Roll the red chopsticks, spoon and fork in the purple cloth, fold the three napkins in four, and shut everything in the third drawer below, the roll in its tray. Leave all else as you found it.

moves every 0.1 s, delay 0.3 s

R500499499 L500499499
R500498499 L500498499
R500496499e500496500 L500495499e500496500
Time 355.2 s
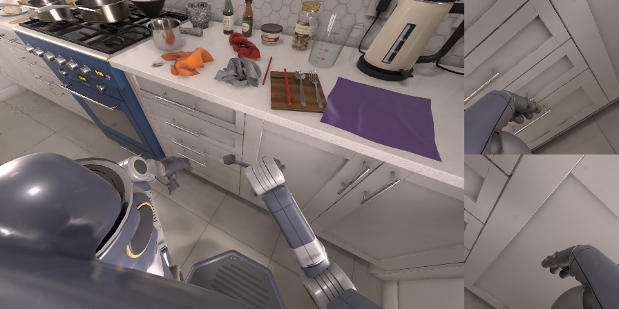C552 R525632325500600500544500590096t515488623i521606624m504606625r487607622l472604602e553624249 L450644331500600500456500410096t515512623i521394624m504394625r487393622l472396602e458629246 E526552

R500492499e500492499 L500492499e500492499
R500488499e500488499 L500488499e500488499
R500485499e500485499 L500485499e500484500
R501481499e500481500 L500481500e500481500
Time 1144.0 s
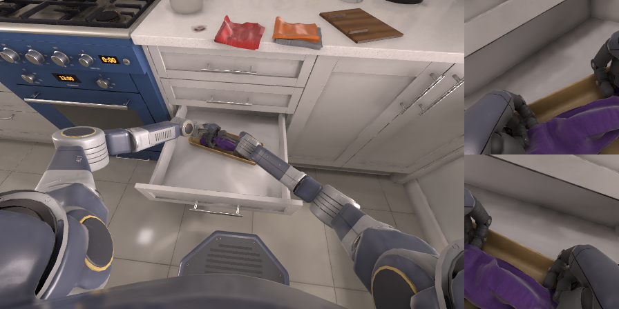C557 R504668368472595511535500594018t517523606i517568606m507544571r490540564l479539557e565614281 L480669377528595489464500407018t516477605i517431606m507456572r490460564l479460558e410583307 E506557

R500495499t499495503i499506503 L500496499t499505504i499494504
R500495499t500499501i500501500 L501495499t500501500i500499500
R500495499t499495505i499506506 L501494499t499505505i499494507
R500495499t499497503i499503503 L500494499t499503503i499498503
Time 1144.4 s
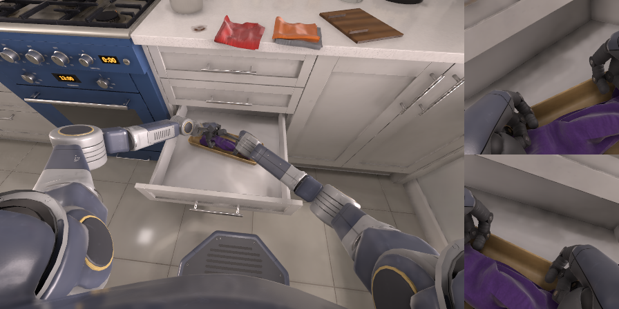C557 R504667368472595511535500594028t516517607i516577608m507544574r490540566l479539559e565614281 L480667377528595489464500407029t516483607i516423608m506456574r490460566l479460560e410582307 E506557

R501495499t499494508i499505508 L500494499t499506508i499495508
R501494499t500497504i500502503 L500495499t500503505i500498503
R501494500t500495507i500504507 L501494500t500505507i500494508
R500494500i500503504 L501494500t500502504i500497503
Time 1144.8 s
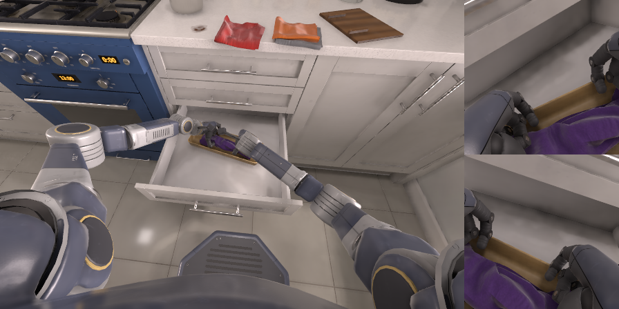C557 R504665368472595510535500594035t515513612i515582613m507544574r490540566l479539559e565614281 L480665377528595489464500407036t515488612i515418614m506456574r490460566l479460560e409580307 E506557

R500494499t500496506i500505507 L501493499t500504506i500495507
R500493499t500497505i500502504 L500492499t501502504i500499503
R501492500t500495503i501504503 L500492499t500505503i501496503
R501492500t500499502i500500501 L500492499t502502502i501500501e500493503
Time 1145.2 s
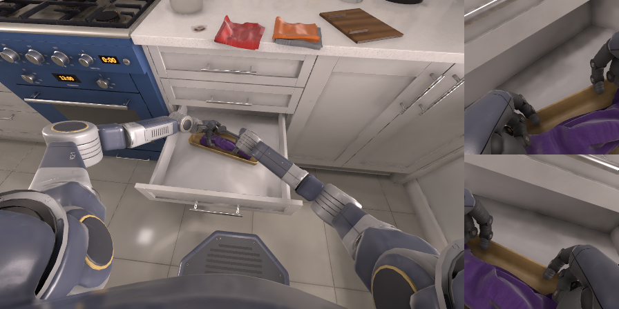C557 R504663368472595510535500594043t515507619i515587620m507544574r490540566l479539559e566613281 L480663377528595489464500407044t515493619i515412621m506456574r490460566l479460560e408579307 E506557

R501492499t500496501i500504501 L500492499t500505501i500496501
R500492499t500497500 L501491499
R501489497 L500489497t499502500
R501485494 L498486495t499501500
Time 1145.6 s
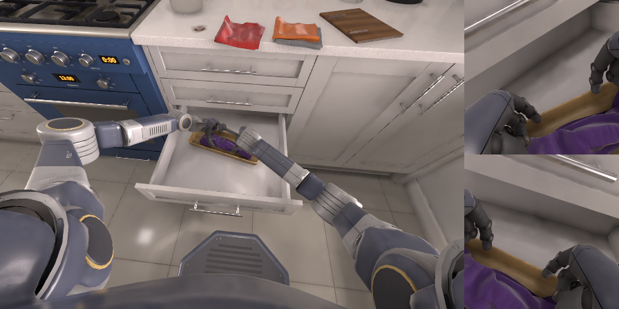C557 R504660368472595510535500594050t515502624i515591625m507544574r490540566l479539559e566613282 L480660377528595489464500407051t516498624i515408625m506456574r490460566l479460560e407576308 E506557

R503483492e506498501 L497482492
R503481491 L497481490
R504480491 L496480491
R503481491 L497480491e492484497
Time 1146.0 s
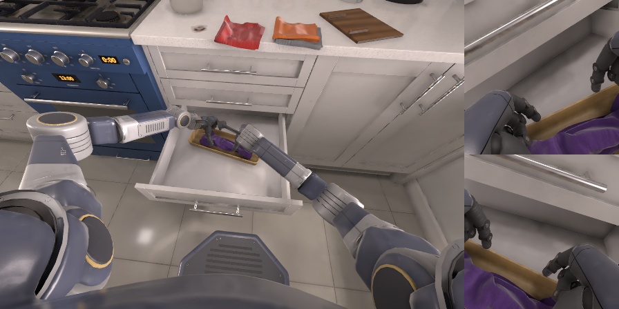C557 R504654366472595511535500594055t515499624i515594626m507544574r490540566l479539559e568613281 L479655376528595489464500407055t515501625i515405626m506456574r490460566l479460560e404571307 E506557

R503484492 L497483492e494486498
R502487494 L498487494
R502493496 L499493496
R501496498
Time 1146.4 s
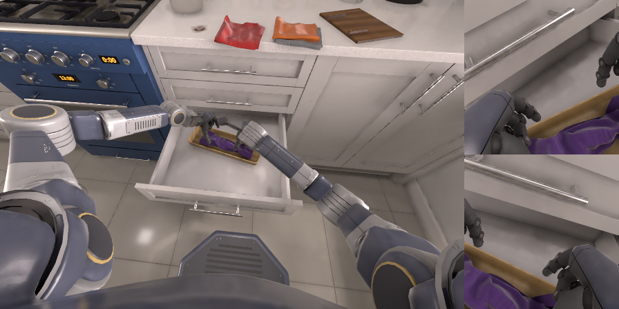C557 R506647363472595511535500594055t515499624i515594626m507544574r490540566l479539559e570613281 L478647372528595489464500407055t515501625i515405626m506456574r490460566l479460560e401565306 E506557

R500499499
hold
hold
hold
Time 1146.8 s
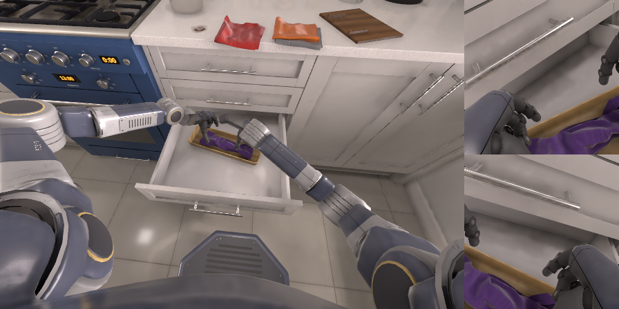C557 R506644361472595511535500594055t515499624i515594626m507544574r490540566l479539559e570613280 L477644371528595489464500407055t515501625i515405626m506456574r490460566l479460560e399562305 E506557

hold
Lt500502500i502498500m500500507
Lt500505500i505494500m499494526
Lt500509499i506491499m499469544
Lt500509499i507492499m499446541
Lm500452524
Lm503469504
